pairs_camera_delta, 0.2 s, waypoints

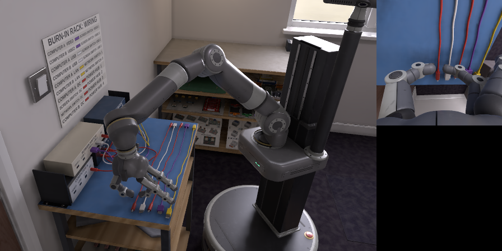R -173 236 1012, 7 86 51, 99 0 -14, 14, tips 0 -20 158, 30 124 157, 0 17 160, -30 125 157. Base. Camera 756, 3 -85 -52

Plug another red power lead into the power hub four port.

position x=+0 y=+11 z=+12 rotation rx=+0.0 ry=+0.1 rz=-0.1 grip=+1 thumb thumb_x=+0 thumb_y=+0 thumb_z=+0 index index_x=+0 index_y=+0 index_z=+0 middle middle_x=+0 middle_y=+1 middle_z=+0 ring ring_x=+0 ring_y=+0 ring_z=+0 | base forward=+0 left=+0 turn_left=+0.0
